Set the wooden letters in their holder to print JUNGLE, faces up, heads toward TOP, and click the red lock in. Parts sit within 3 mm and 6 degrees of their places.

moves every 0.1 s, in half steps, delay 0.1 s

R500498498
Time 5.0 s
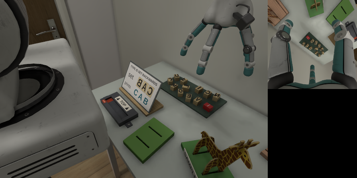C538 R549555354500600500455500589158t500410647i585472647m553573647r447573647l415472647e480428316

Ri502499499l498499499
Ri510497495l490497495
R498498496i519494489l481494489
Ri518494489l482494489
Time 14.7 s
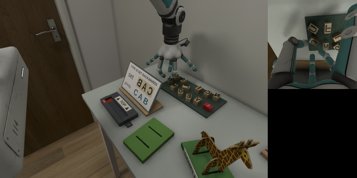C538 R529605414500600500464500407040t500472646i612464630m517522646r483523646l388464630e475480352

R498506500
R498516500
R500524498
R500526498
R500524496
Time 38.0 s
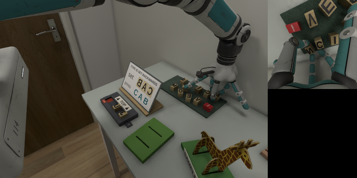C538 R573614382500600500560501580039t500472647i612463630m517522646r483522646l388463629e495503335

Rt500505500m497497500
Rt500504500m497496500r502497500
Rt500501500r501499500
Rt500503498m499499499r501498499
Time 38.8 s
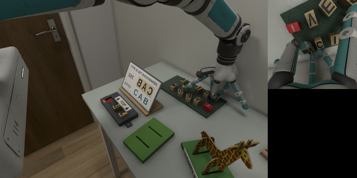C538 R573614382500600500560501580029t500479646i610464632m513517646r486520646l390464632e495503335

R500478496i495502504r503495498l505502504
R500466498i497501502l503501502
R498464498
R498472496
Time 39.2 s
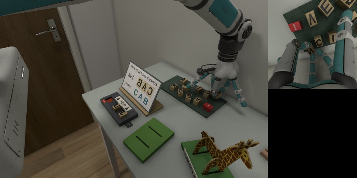C538 R573610382500600500560500580028t500479646i602467638m512516645r486520646l398467638e495499335

R498482496
R500488498
hold
hold
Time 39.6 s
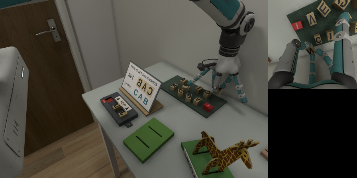C538 R573605382500600500560500580028t500479646i600468640m512516645r486520646l400467640e495496335

R498498496
hold
hold
R498488496
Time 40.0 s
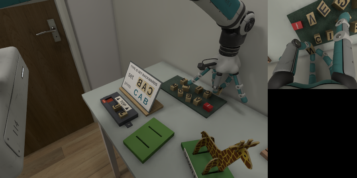C538 R573605382500600500560501580028t500479646i600468640m512516645r486520646l400467640e495496335

R496474497
R486442498
R467416496500502500500
R441406495498504500500
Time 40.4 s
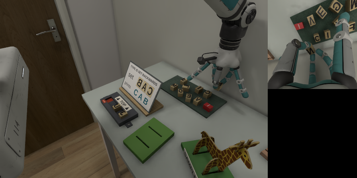C538 R571597382500600500561500580028t500479646i600468640m512516645r486520646l400467640e494490335

R419414494496504502500
R403428494497504504500
R392442493497506504500
R384456494497506504500
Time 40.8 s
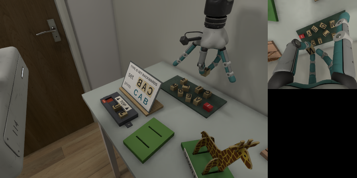C538 R552580381499600498563502577028t500479646i600468640m512516645r486520646l400467640e483466333

R380468493495506505500
R378480493495506505500
R378488493497506504500
R376498493497506504500
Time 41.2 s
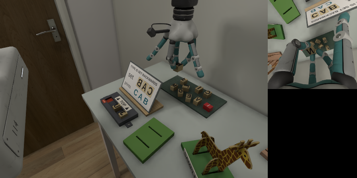C538 R526574380496600495567506574028t500479646i600468640m512516645r486520646l400467640e469449331

R376506493497506504500
R378514493497504504500
R380522493494504503500
R384536492494506503500
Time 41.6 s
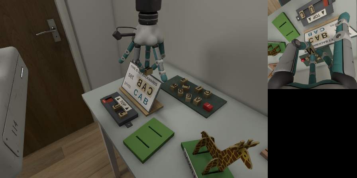C538 R499576379494600492569510571028t500479646i600468640m512516645r486520646l400467640e457440331

R388546494497506504500
R398560493497506504500
R410572493
R433578494498504502500
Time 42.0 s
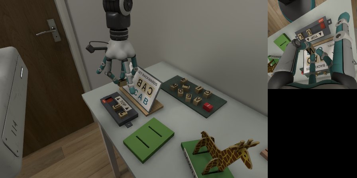C538 R475588378492599489572514568028t500479646i600468640m512516645r486520646l400467640e450440336

R455576496
R477564497
R490546497
R496524497
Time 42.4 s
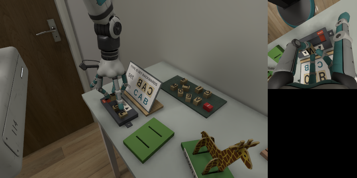C538 R467604378491599488573514567028t500479646i600468640m512516645r486520646l400467640e451449346

R498508496
R500502498
hold
hold
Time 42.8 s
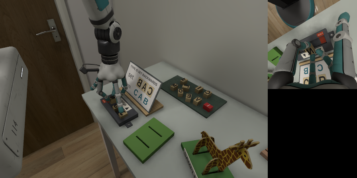C538 R467606378491599488573514567028t500479646i600468640m512516645r486520646l400467640e452451348

hold
R500508496
R498518496498502502500
R498520498
R500514498
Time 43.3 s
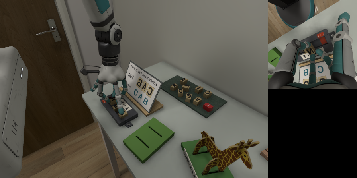C538 R466608378490599488573515566028t500479646i600468640m512516645r486520646l400467640e453453349

R502506498500500498500
R504500500501500496500
R500502496508500487500
R497506490515500478500
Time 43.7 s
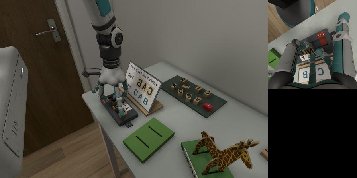C538 R467611378491599488574515566027t500479646i600468640m512516645r486520646l400467640e453455351

R502506482514500480500
R507504475508500487500
R511502474
R511500476
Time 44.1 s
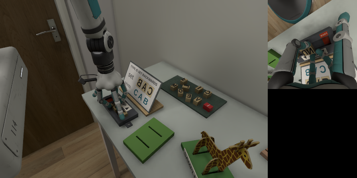C538 R468612375505600496575499566027t500478647i600468640m512516645r487520646l400467640e451452350

R511498478
R510498483
R506498487
R503498492
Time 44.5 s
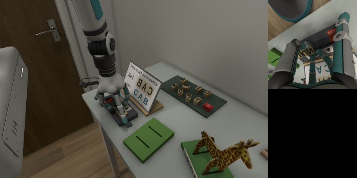C538 R470612371505600496575499566027t500478647i600468640m512516645r487520646l400467640e453452348

hold
R500498496
hold
Rt500503499r501495498
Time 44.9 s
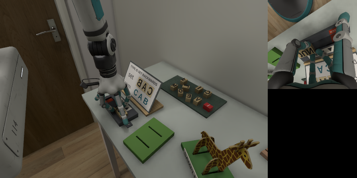C538 R471612370505600496575499567027t500478647i600468640m512516645r487520646l400467640e454452348

Rt500502499i504499497r501496498l496499497
Rt500501500i501499499r500499500l499499499
R500498498t500500499i501500500r500501500l499500500
Rt500499500m501501500
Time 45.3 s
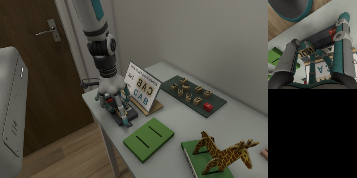C538 R471612370505600496575499566028t500478647i600468640m512516645r486520646l400468640e454452348

Ri501500499r500501500l499500499
Rt500499500m501502500r499501500
Rt500497500i499500501m502503500r498502500l501500501
Rt500496500i498501502m502503500r498503500l502501502
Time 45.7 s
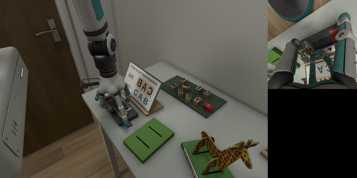C538 R471612370505600496575499566030t500477647i600468640m512517645r486521647l400468640e454452348

Rt500496500i505498497m503504501r498502500l495498497
Ri508497494r499500500l492497494
R500496498i506498495m502503501l494498495
R500486498i508497493l492497493
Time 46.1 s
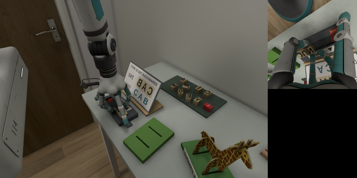C538 R471612370505600496575499566039t500472647i604466637m515521646r484523647l396466637e454452348

R500472496i506498494l494498494
R500448496502500500500i506498494l494498494
R500424498
R500400498500510500500i503499498l497499498
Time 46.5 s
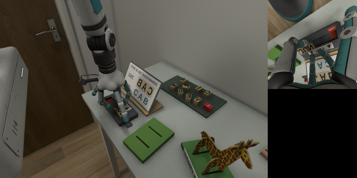C538 R471606370505600497575498567039t500472647i610464631m516522646r484523647l390464631e452447344

R502380500500522500500
R508374501502536502500
R516376502502548502500
R533382506502554502500
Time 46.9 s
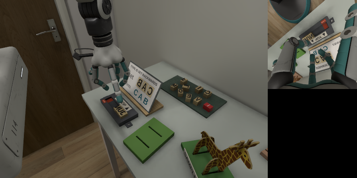C538 R472582370505600498584497554039t500472647i613463629m516522646r484523647l387463629e442432326

R550390514502556500500
R573408521502556500500
R592428527502556500500
R606452529502558502500
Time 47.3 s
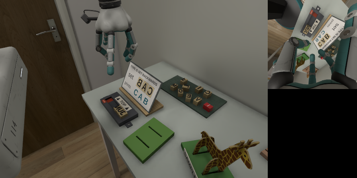C538 R482558374503600498599497516039t500472647i613463629m516522646r484523647l387463629e437426314

R615470532502556500500
R617488532502556500500
R617502532502556500500
R613520532502556500500
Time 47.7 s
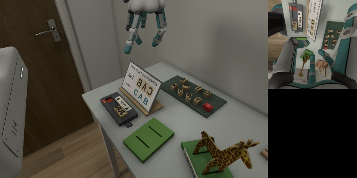C538 R507551381502600498596498472039t500472647i613463629m516522646r484523647l387463629e448431320

R609536531502554500500
R596558526504554498500
R581580522504556498500
R558600515502556500500
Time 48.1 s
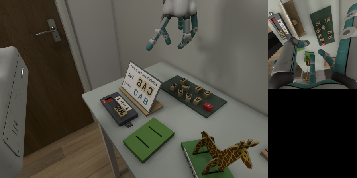C538 R531559388500600499576499435039t500472647i613463629m516522646r484523647l387463629e465445330

R537612509502554500500
R521618505502548498500
R508618501502540498500
R502610498502526500500
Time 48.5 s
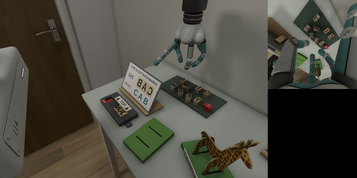C538 R541583391499600499544500410039t500472647i613463629m516522646r484523647l387463629e477462338

R500596498502512500500
R498574498502504498500
R498550498
R498526496
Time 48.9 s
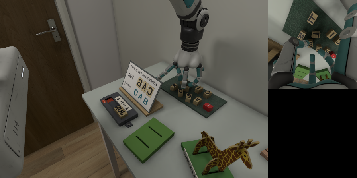C538 R542604391499600500532500405039t500472647i613463629m516522646r484523647l387463629e482475342

R498510496
hold
hold
R500498498
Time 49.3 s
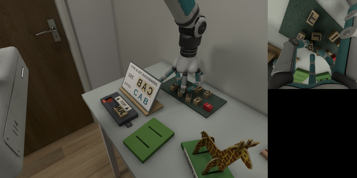C538 R541608391500600500532500405039t500472647i613463629m516522646r484523647l387463629e483477342

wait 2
R500506498
R500514500500502500500
R500518500
R500518498
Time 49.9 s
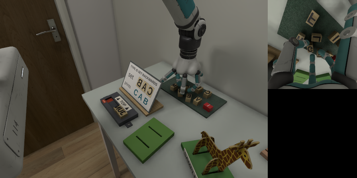C538 R541611392500600500531500405039t500472647i613463629m516522646r484523647l387463629e484479343

R498514496
R500508498
R500500498
hold
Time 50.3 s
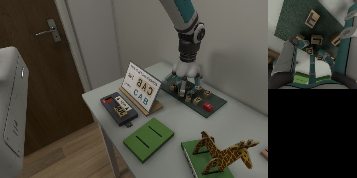C538 R542614392500600500531500405039t500472647i613463629m516522646r484523647l387463629e484481343

Rt500502500m499499500r501499500
Rt500505500m498497500r503496500
Rt500505500
Rt500505500m497496500r503496500
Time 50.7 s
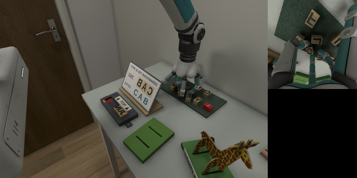C538 R541614392500600500531500405035t500475647i613463629m515521646r485521647l387463629e484481343

Rt500501500m499498500r501499500
Rt500503498i499500501m499498499r502497498l501500501
Rt500503498i496501503l504501503
R500492498t500505498i495502505m498498499r502496498l505502505
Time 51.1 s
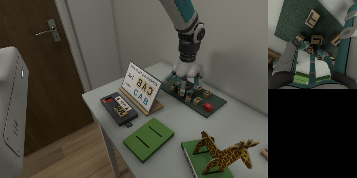C538 R541614392500600500531500405030t500477646i613463629m513518646r487519646l387463629e484481343

R500484498i495502505l505502505
R498472498i494502505m499499500l506502505
R498464496t500503499i497501503l503501503
R498468496
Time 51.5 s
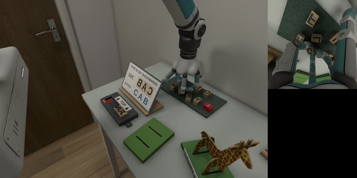C538 R541610392500600500531500405028t500479646i605466636m512516645r487520646l395466636e484479343

R500476498
R500486498
R500490498
hold
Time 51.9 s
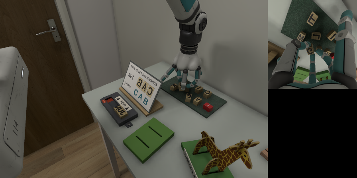C538 R541605392500600500531500405028t500478646i604466637m512516645r487520646l396466637e483475342

hold
hold
R500488496
R500474496
R498442498500496500500
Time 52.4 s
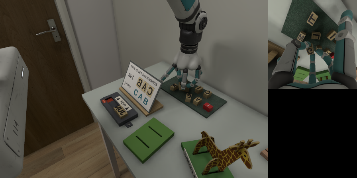C538 R541604392500600500531500405028t500478646i604466637m512516645r487520646l396466637e482475342

R496412499500490500500
R492390497498474502500
R483386492497456504500
R467390490497442504500
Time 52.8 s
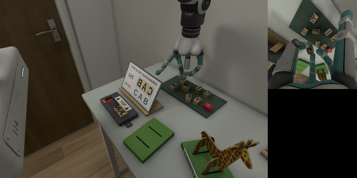C538 R541587392499600500541500409028t500478646i604466637m512516645r487520646l396466637e478464339

R448404486497436504500
R425422483497434506500
R409442479497434506500
R400462476497434506500
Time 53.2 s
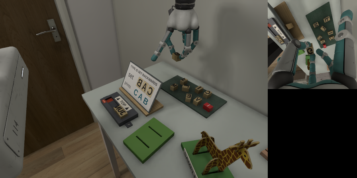C538 R530567389497600497577500437028t500478646i604466637m512516645r487520646l396466637e468449333

R394476475499434508500
R392488475499434508500
R392496475499434508500
R392506475499434510500
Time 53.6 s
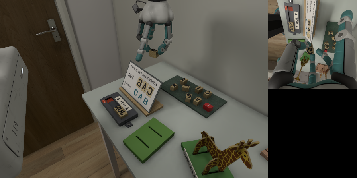C538 R507561384495600494598504482028t500478646i604466637m512516645r487520646l396466637e455437328

R392516475499434510500
R396530477499434510500
R402544478500434512500
R419564480501434512500
